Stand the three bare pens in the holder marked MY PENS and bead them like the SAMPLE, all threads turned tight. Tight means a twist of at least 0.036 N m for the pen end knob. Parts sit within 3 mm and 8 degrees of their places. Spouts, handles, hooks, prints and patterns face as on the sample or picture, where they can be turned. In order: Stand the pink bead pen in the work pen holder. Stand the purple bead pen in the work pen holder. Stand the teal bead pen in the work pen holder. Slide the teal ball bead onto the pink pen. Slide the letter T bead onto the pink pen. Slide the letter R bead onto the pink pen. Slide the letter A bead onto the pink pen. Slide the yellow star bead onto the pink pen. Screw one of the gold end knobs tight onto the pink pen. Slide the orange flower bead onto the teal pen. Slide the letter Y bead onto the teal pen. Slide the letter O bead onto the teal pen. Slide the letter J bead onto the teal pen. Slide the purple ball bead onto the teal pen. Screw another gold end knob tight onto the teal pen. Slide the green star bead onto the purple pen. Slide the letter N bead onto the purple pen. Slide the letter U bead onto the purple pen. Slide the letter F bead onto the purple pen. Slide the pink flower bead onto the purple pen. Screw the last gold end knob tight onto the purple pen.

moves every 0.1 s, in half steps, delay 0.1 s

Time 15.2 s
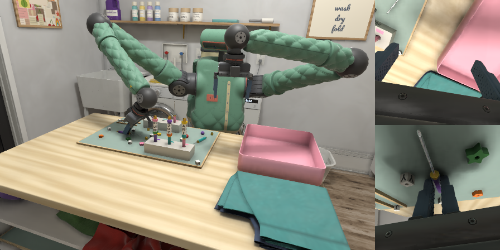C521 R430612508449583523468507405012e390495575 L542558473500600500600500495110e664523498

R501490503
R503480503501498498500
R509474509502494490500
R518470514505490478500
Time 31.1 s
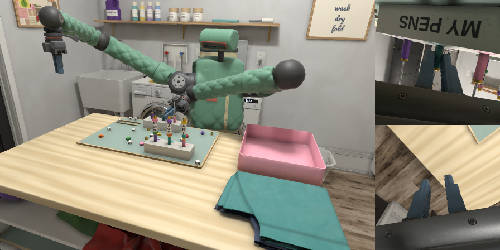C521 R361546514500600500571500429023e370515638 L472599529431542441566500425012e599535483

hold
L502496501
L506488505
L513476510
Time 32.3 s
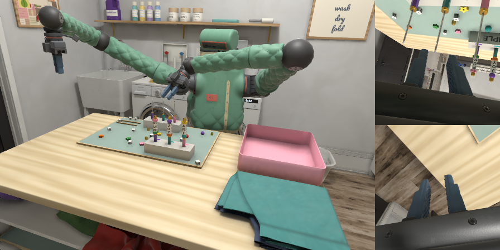C521 R361546514500600500571500429023e370515638 L474570528449568447575506435030e608514491

L509490456530486481500
L509514451530486481500
L509536445529484480500
L510556439529484480500
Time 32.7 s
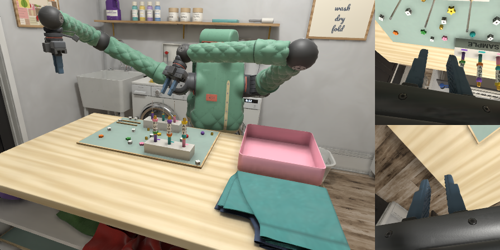C521 R361546514500600500571500429023e370515638 L476570519464584460583508444030e610519489

L511572431529486480500
L510578428528488482500
L508578427525486483500
L508578427525486483500
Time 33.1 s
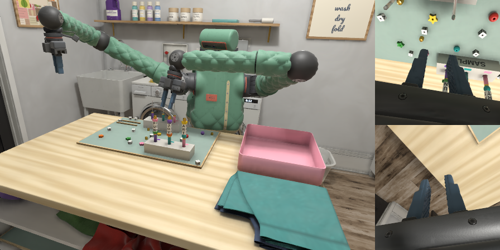C521 R361546514500600500571500429023e370515638 L477585504480595476589507454030e610532484

L510578428525488483500
L509576430525488483500
L507570435523488484500
L506560443519490487500
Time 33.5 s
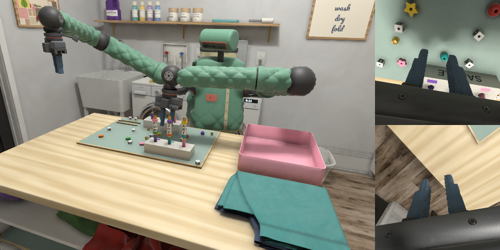C521 R361546514500600500571500429023e370515638 L479601489494600492593503463030e607545480

L506538463512494492500e478530495
L506516483506496496500e486514498
hold
hold
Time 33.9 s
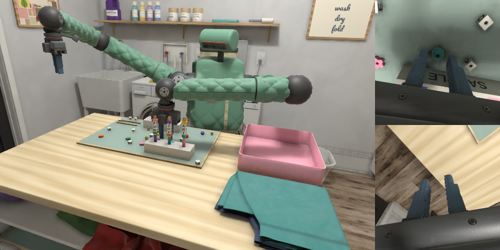C521 R361546514500600500571500429023e370515639 L479609482500600501595500467030e606548480

hold
L502508501
L502518501
L502522501
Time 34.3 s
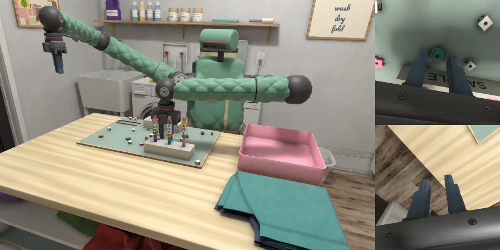C521 R361546514500600500571500429023e370515638 L479610482500600500595500467030e606549479

L502516501
L501508503
hold
hold
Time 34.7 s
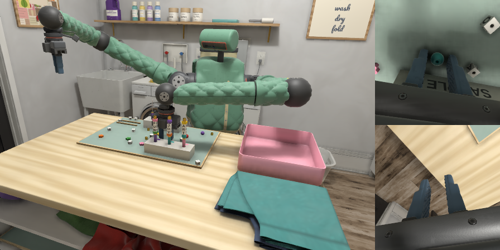C521 R361546514500600500571500429023e370515638 L479613482500600500595500467030e606550479

hold
L502498501500500500484
hold
hold
hold
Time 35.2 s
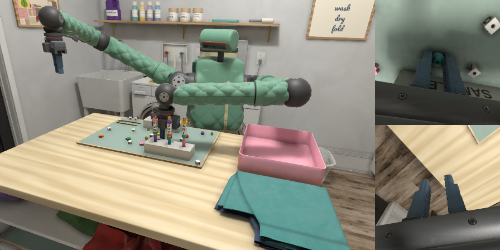C521 R361546514500600500571500429023e370515638 L479614482500600500595500467017e606551479

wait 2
L503488503498498499500
L503472503498496499500
L502452505500488500500
L503432508500474500500
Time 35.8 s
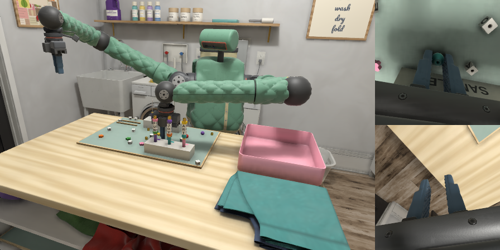C521 R361546514500600500571500429023e370515638 L479609483500600500596500471017e606548480

L505420518500466500500
L507418529500464500500
L509424539500462500500
L509434543500462500500
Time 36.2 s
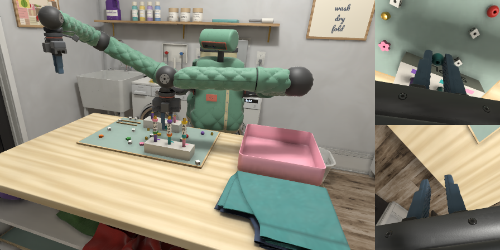C521 R361546514500600500571500429023e370515638 L480593488500600500600500496017e607538482

L510446546500464500500e499458513
L510456546500464500500
L511462549500464500500
L510464555502462501500
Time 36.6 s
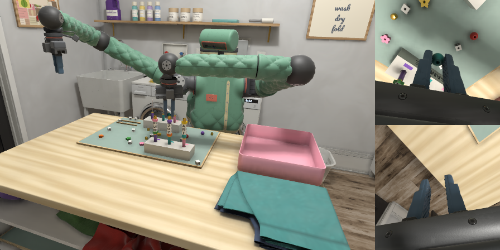C521 R361546514500600500571500429023e370515638 L482584497500600500597500522017e608529485

L512462562500462500500
L513464569500462500500
L515464575500464500500e494458517
L516466577502464501500e494456519
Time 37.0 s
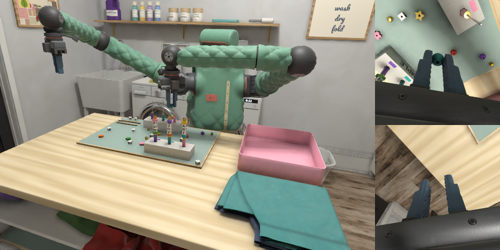C521 R361546514500600500571500429023e370515638 L484577510500600500588500548017e609520488

L516468573500466500500e494458519
L514474563500470500500
L509482543500478500500
L505490522
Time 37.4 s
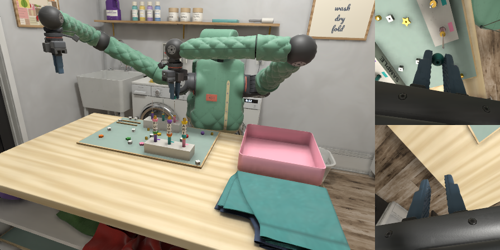C521 R361546514500600500571500429023e370515638 L486572523500600499576500565017e609511492

hold
hold
hold
L498508504
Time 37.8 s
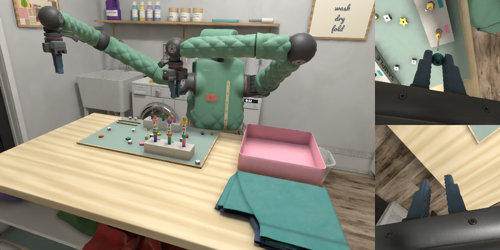C521 R361546514500600500571500429023e370515638 L487572523500600500575500566017e609511492

L498520505
L498524505
L501522503
L503532503
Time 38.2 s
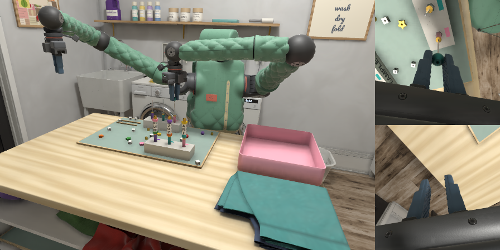C521 R361546514500600500571500429023e370515638 L486577524501600500575500566017e607513491

L505546504
L505562504
L505564502e487534485
L505554504e488528488
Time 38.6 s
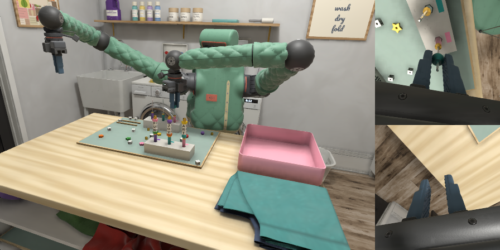C521 R361546514500600500571500429023e370515638 L486589524501600500575500566017e606519489

L503536503e491520491
L503518503
hold
hold
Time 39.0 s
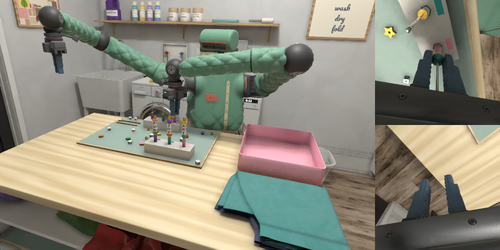C521 R361546514500600500571500429023e370516638 L487594524500600500575500566017e606520488

hold
R504496502500500500503 L502498501500500500510
hold
hold
hold
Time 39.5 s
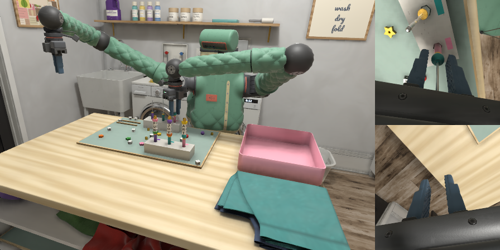C521 R361546514500600500571500429026e370515638 L486594524500600500575500566027e606521488

R505498504500502500500 L503494503
R514510513501516503500 L503478503500496500500
R526520520501532503500 L502456501500492500500
R533526524501540503500e509486515 L502428501499484502500
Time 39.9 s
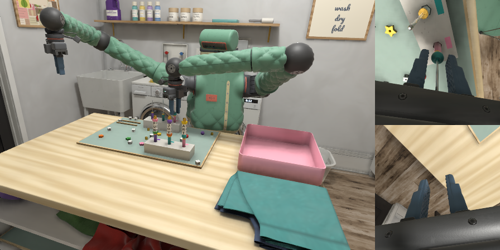C521 R364549516499600501563501422026e371515640 L486590524501600500574500568027e606519489

R535526524501540503500e512480512 L505408502499476502500
R534528526503540503500 L518402499500474500500
R534528526503540503500 L535414496500476500500
R533528524503540503500 L552438491500474500500e549468518
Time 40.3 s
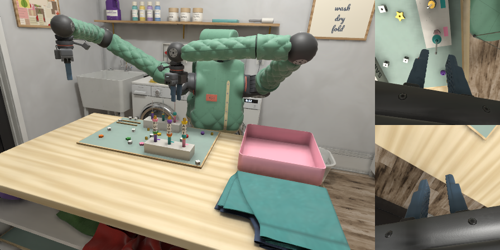C521 R370555520498600503538503407026e374510645 L490572524500600500561500579027e612509494

R535528524501540503500 L569460487500470500500e565476516
R535528524501542503500 L588472485500468500500e583484515
R534526526501542503500 L601476484500470500500e597492517
R534526526503540503500 L609476481500470500500e604494522
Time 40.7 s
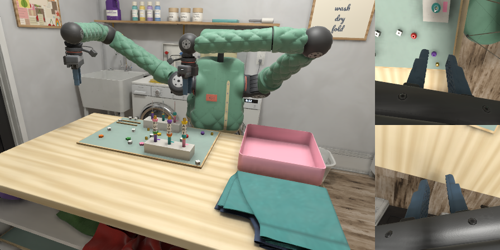C521 R377562525497600505509505401026e378505649 L506566520500600499543501590027e631504498

R534528526503540503500 L609478481500470500500e605498525
R533528524503540503500 L607476480500470500500e603500529
R533530524501540503500 L609476481501468498500e605502534
R532528525501540503500e520472496 L608478483501470498500e601506539
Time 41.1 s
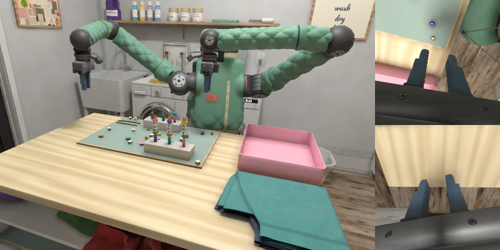C521 R383568530496600507481506402026e383498652 L528562516500600500523500597027e654504505

R534528526502542501500e522470495 L609476481501470498500e603508544
R534526526501540503500e519470491 L608476483500470500500e599512544
R535528524503540503500e517472490 L609476481500468500500e599516548
R533528524503540503500e519470487 L609476481498470499500e595518551
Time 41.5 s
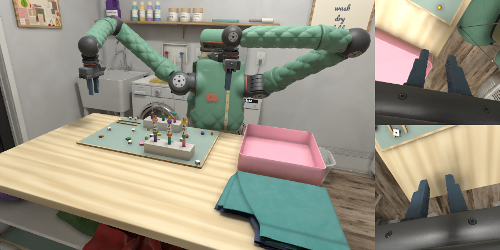C521 R390574534496599510453507412026e388492653 L550557512500600500501500600027e676505515

R533530524501540503500e516476488 L610478479501470498500e592522554
R534528526501540503500e495504498 L607478480501470498500e587524554
R534528526501542503500e486516498 L609476481500468500500e586528558
R532530525504542502500 L609476481498470499500e582530561
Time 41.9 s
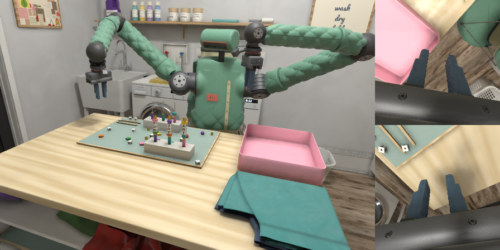C521 R397581539498599512430507429026e390491654 L572553507500600500479500598027e696510527

R533526524503540503500e495502491 L609476481500470500500e576532560
R536526523503538503500e486518498 L609478481500470500500e570534560
R535530524501540503500e491510496 L609478481501470498500e566536558
R534530526501542503500 L602478482499472497500e557534554
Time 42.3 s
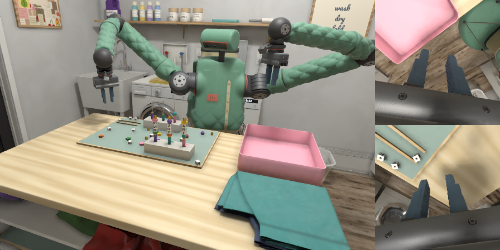C521 R404588544499599514413506452026e389492655 L594549503500600500459500591027e712517541

R534528526503542503500e500498491 L588480485498476499500e546528545
R535528524503540503500e483520494 L554488491500484500500
R531528523501540503500
R531530523501540503500 L499496502
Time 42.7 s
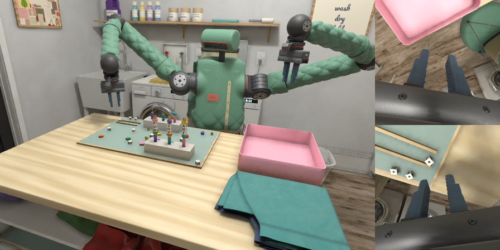C521 R411594548501599515402504480026e389492655 L606546500500600500448499586027e719521548

R533530524502540501500 L499498502
R537528525504540502500e490510493
R537526525503540503500e482520496
R535528524501540503500
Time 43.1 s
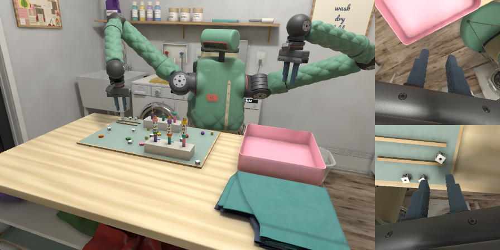C521 R417600553504599516400503508026e389492655 L606547500500600500448500586027e719522548

R532528525501542503500
R533528524501540503500e503490484
R534526522501538503500e484518493
R522516514501524503500e477528498
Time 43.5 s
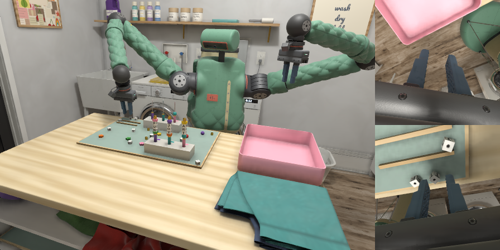C521 R424607557506599516407500536026e390490654 L606546500500600500448500586027e719521548

R508506508
R499498502500502500500
hold
R502498501
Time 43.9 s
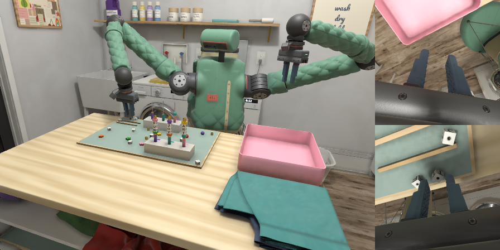C521 R425608558507598516408500540026e389493655 L606546500500600500448500586027e719521548

R501508503500498500500
R500520504
R501524503500498500500
R499518502
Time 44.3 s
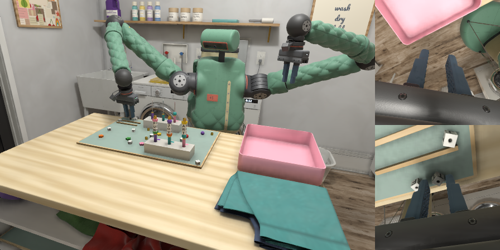C521 R425611558507598516408500539026e387494653 L606546500500600500448500586027e719521548

R501510503
R501502503
hold
hold
hold
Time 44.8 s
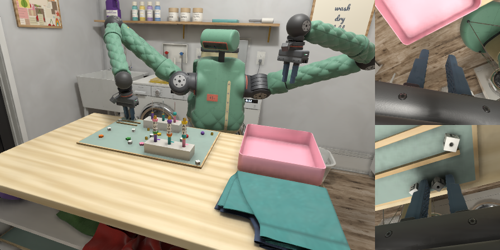C521 R425613558507598516408500539026e386494652 L606546500500600500448500586027e719521548

hold
hold
R499498502
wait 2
R501496503
hold
R501496503500500500488
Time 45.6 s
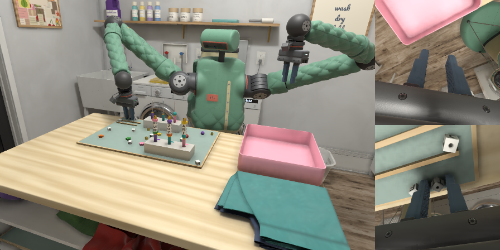C521 R424613558507598516408500539026e386494652 L606546500500600500448500586027e719521548

hold
hold
hold
R502486501500498500500
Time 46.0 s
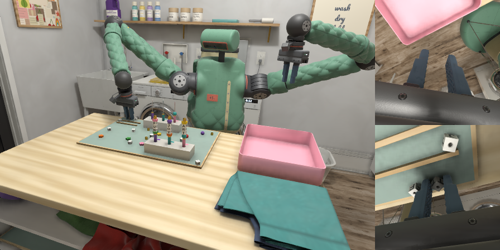C521 R424613558507598516408500539019e386494652 L606546500500600500448500586027e719521548

R502466501500496500500
R507438499500490500500
R515412496500484500500
R530400487500480500500
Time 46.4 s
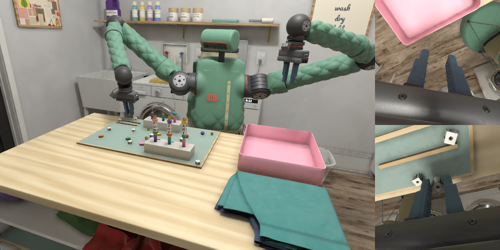C521 R426602557506598517406500533019e389493657 L606546500500600500448500586027e719521548

R546402477500480500500e504488486
R560416470500476500500e496486459
R569426463500470500500
R578438458501466498500
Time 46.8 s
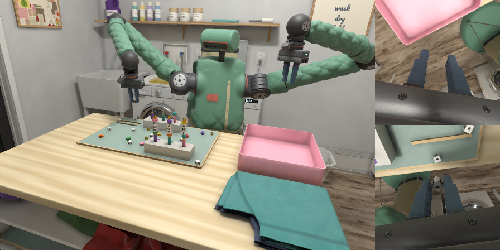C521 R436584551502599517401499516019e390490653 L606546500500600500448500586027e719521548

R587448453501468498500e493478403
R592454451501472498500e508462394
R596456451498474499500e518456390
R596458451499474497500e504478383
